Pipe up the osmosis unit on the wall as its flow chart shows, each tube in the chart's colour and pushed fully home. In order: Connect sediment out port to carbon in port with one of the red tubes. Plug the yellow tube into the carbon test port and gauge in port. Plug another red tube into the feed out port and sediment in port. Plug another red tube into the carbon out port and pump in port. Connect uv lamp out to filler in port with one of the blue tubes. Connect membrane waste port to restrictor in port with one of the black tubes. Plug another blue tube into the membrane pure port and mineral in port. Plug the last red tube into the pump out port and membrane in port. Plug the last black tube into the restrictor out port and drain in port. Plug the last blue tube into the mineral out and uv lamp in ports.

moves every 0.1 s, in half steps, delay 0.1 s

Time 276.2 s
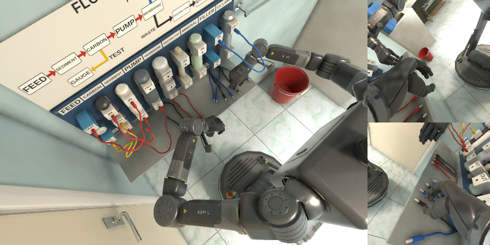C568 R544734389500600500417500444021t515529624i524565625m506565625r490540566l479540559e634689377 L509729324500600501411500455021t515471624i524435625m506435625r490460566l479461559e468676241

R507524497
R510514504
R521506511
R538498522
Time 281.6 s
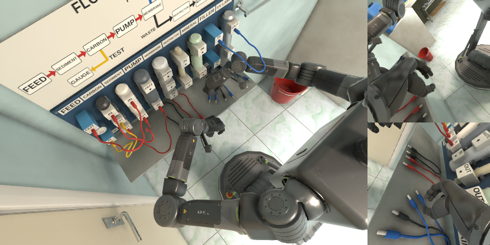C568 R512733384495600506406497466021t515529624i524565625m506565625r490540566l479540559e611691374 L509729324500600501411500455021t515471624i524435625m506435625r490460566l479461559e468676241

R513498499491496492500
hold
hold
R501498498
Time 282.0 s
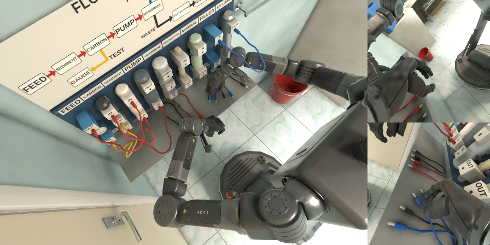C568 R514733384500600500407500464021t515529624i524565625m506565625r490540566l479540559e610690374 L509729324500600501411500455021t515471624i524435625m506435625r490460566l479461559e468676241

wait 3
R504498493500502500500
R506502487
R508512479500504500500
R508522479500506500500
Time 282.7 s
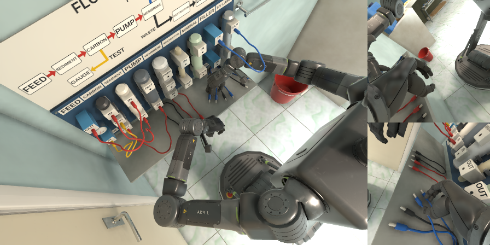C568 R515733383500600500407500465021t515529624i524565625m506565625r490540566l479540559e611691374 L509729324500600501411500455021t515471624i524435625m506435625r490460566l479461559e468676241

R506530483
R505530492
R502520497
R504510498
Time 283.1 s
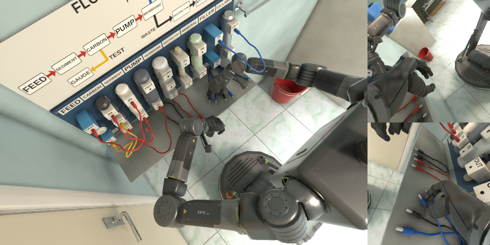C568 R516738380500600500406500467021t515529624i524565625m506565625r490540566l479540559e612693372 L509729324500600501411500455021t515471624i524435625m506435625r490460566l479461559e468676241

R501502498
hold
Rt500503500i500499500m500497500
Rt500505500i500496500m500495500
